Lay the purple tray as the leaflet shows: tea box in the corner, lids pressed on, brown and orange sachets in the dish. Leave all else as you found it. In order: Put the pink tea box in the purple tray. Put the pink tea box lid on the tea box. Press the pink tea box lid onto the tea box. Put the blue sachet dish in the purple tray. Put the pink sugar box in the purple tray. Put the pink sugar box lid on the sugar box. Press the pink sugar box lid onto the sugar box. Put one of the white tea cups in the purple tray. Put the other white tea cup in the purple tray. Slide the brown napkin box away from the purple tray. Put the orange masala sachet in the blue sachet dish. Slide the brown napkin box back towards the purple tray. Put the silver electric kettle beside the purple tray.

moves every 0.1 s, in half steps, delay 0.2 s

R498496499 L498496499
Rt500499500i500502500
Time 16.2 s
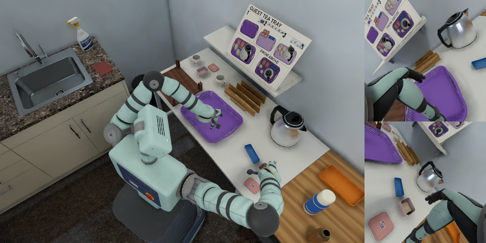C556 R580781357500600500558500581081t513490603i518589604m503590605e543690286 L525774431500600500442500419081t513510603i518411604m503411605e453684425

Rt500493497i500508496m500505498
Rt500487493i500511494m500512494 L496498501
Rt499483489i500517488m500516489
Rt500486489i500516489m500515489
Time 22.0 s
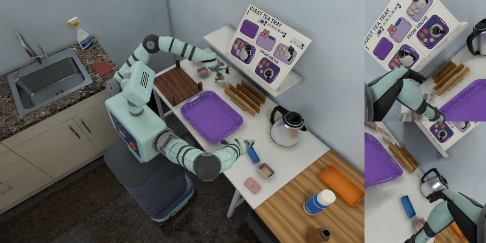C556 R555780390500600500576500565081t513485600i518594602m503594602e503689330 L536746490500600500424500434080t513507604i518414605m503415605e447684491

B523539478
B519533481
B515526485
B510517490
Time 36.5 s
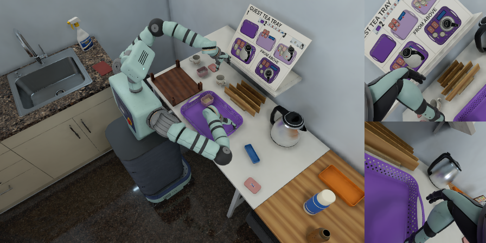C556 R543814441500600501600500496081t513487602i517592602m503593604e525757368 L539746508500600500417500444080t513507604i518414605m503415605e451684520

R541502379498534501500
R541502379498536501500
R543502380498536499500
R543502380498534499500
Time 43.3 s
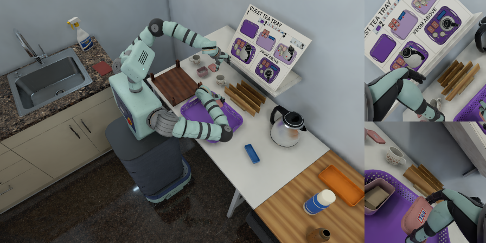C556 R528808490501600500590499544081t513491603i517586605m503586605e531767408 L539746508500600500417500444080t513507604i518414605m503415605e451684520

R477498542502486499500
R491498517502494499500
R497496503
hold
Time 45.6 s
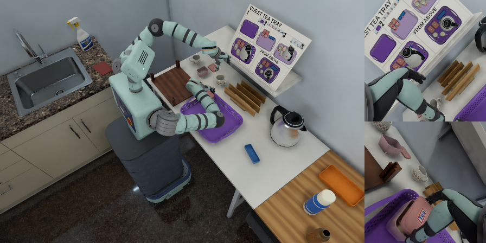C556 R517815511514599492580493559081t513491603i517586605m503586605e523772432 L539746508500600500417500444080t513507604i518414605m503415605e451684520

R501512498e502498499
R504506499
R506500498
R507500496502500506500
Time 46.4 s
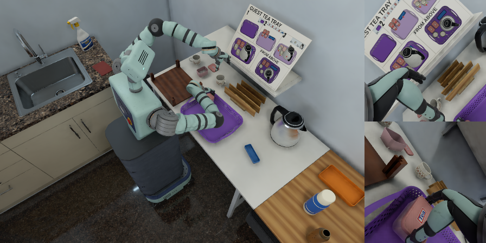C556 R518820511511599493581495559081t513491603i517586605m503586605e523773431 L539746508500600500417500444080t513507604i518414605m503415605e451684520

hold
R498500499500500500500
hold
hold
hold
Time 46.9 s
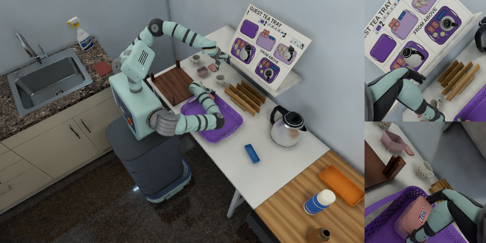C556 R518821511504600495581500559081t513491603i517586605m503586605e524773429 L539746508500600500417500444080t513507604i518414605m503415605e451684520

Rt501503501i499498500m500499500
Rt500501500i500499500m500499500
Rt500499500i500501500m500501500
R498498501t500499500i500502500m500502500
Rt500498500i500502500m500503500
Rt500498500i500502500m500503500
Rt500496499i500503499m500504499
Rt500498499
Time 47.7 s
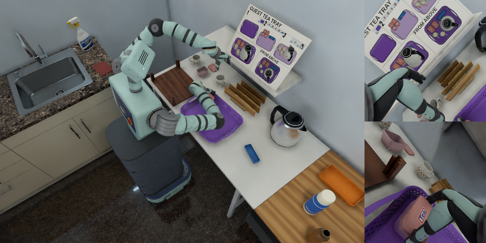C556 R518821511504600495581500559081t513488603i517589604m503589605e524773429 L539746508500600500417500444080t513507604i518414605m503415605e451684520

Rt500499500
Rt500502500
R498492499502500501500
R497484497505500503500
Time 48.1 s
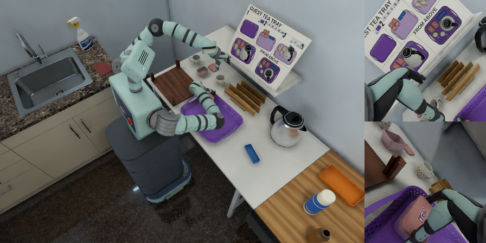C556 R518821511504600495581500559081t513486602i517591603m503592604e524773429 L539746508500600500417500444080t513507604i518414605m503415605e451684520

R499478496506500505500
R499476496506500505500
R497480497506500505500
R498488499
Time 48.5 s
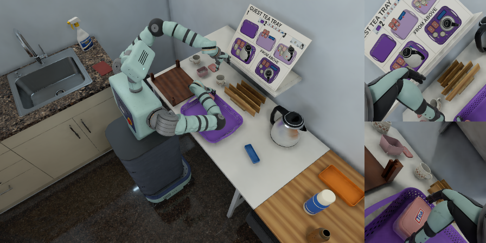C556 R518818511502600499581500559081t513488602i517591603m503592604e525772428 L539746508500600500417500444080t513507604i518414605m503415605e451684520

hold
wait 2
Rt500503502i500493502m500495501
Rt500508503i500488502m500489501
Rt500510502i500489501m500489501
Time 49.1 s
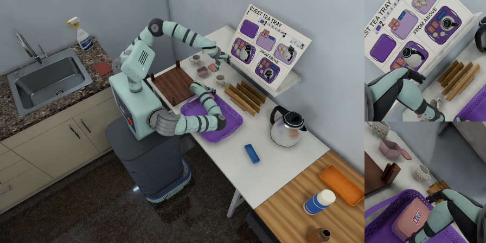C556 R518816510500600500581500559081t513488602i517591603m503592604e526771426 L539746508500600500417500444080t513507604i518414605m503415605e451684520

Rt500510501m500489500
Ri500496500m500495500
Rt500505500m500496500
Ri500497500
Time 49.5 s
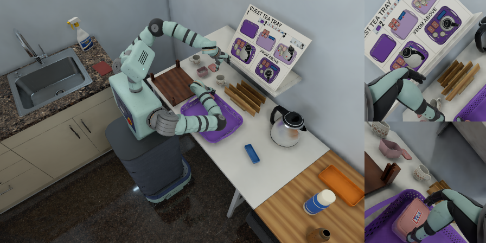C556 R518816510500600500581500559070t513497605i517579605m503580605e526771426 L539746508500600500417500444080t513507604i518414605m503415605e451684520

Rt500511501i500492500m500495500
R498500499t500503500i500499500m500499500
R498508499498500499500t500499500
R498516501
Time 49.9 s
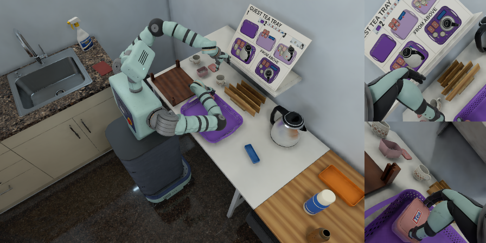C556 R518816510500600500581500559059t513503605i517574605m503576605e526771426 L539746508500600500417500444080t513507604i518414605m503415605e451684520

R496518501t500498500
R496520499
R498526499i501502500
R498528499t501499500
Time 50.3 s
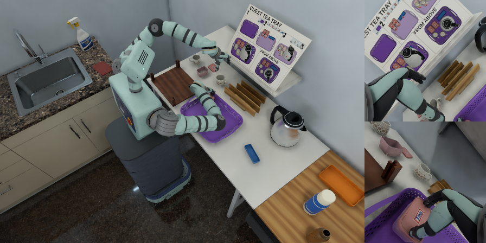C556 R518818510501600500581500559059t512504605i517574605m503575605e525772427 L539746508500600500417500444080t513507604i518414605m503415605e451684520

Rm501501501
R498522499m501501501
R498510499i501502500
R498490499i501503500e504490501
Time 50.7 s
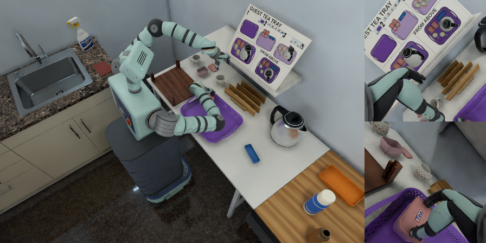C556 R518819510501600500581499559059t512504604i517575605m503575605e525773427 L539746508501600500417501444080t513507604i518414605m503415605e451685520

R496460501t501498500m500502501e509476503
R496440501t500499500i500501500m500501501e512472505
R495448497i500499500m500499500
R495468497
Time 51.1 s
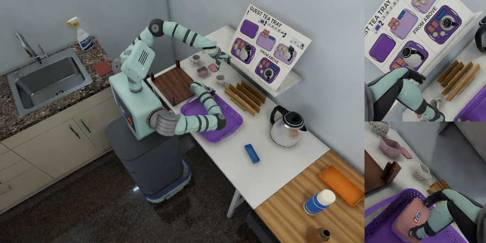C556 R518815511500600499581500559061t513503605i518577605m504576605e526770427 L540747509500600500417500444080t513507604i518414605m503415605e451684520

R496484501t500501500
R498494501
hold
hold
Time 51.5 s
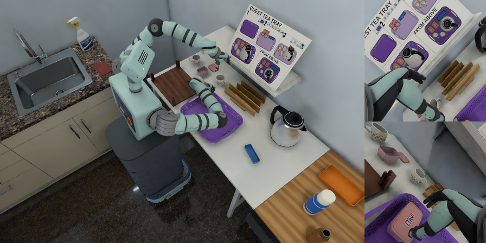C556 R518808510500600499581500559061t513502605i518576605m504576606e527767428 L539746508500600500417500444080t513507604i518414605m503415605e450684520

hold
R506498486500502500500
R517500468
R534502440500506500500
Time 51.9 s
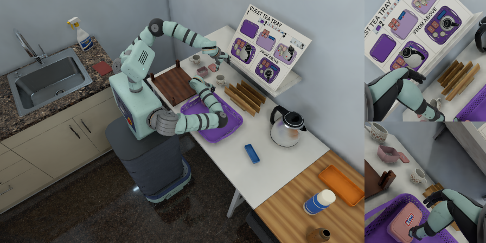C556 R518808510500600499581500559061t513503605i518576605m504576606e528767428 L539746508500600500417500444080t513507604i518414605m503415605e451684520

R549504414500508500500
R557506397500508500500
R561506390500510500500
R565506389500510500500e502472382
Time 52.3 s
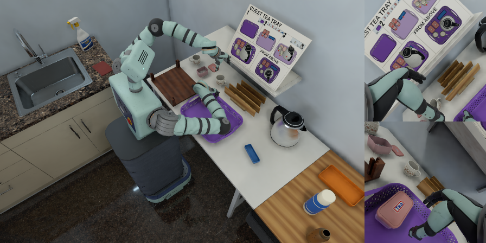C556 R526809498500600500583500556060t513503605i518576605m504576606e531767414 L539746509500600500417500444080t513507604i518414605m503415605e451684520

R565506389500510500500e495462387
R563508389498510501500
R563508389498510501500
R563506389500510500500
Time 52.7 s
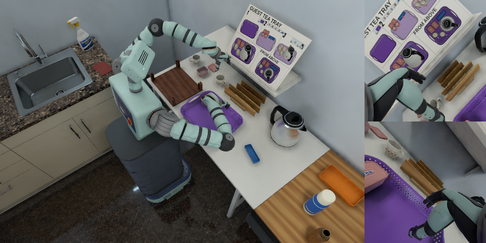C556 R540811473500600501587500550060t513503605i518576605m504576606e531761387 L539746508500600500417500444080t513507604i518414605m503415605e451684520

R563506389499510498500
R563504391499510498500
R563504391500510500500
R563506389500510500500
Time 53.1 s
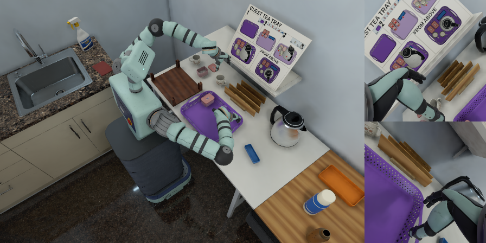C556 R554813448500600500590500543060t513503605i518576605m504576606e525751366 L539746508500600500417500444080t513507604i518414605m503415605e450684520

R563506391500510500500
R561504396500510500500
R553504407499508498500
R538502432499506498500
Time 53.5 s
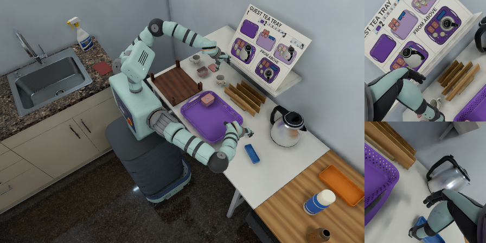C556 R569815424500600501593500536060t513503605i518576605m504576606e517740354 L539746508500600500417500444080t513507604i518414605m503415605e451684520

R521500458
R509498483498502501500
hold
R496496501
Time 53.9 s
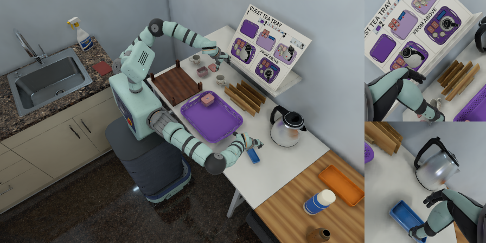C556 R578816408500600501595500532060t513503605i518576605m504576606e514735351 L539746508500600500417500444080t513507604i518414605m503415605e450684520

hold
hold
hold
hold
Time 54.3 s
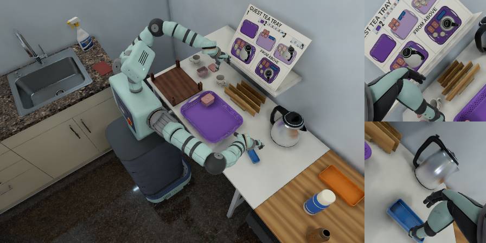C556 R579816407500600500595500532060t513503605i518576605m504576606e514735351 L539746508500600500417500444080t513507604i518414605m503415605e450684520

hold
R497496503
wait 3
R496514501
R496532501e509522508
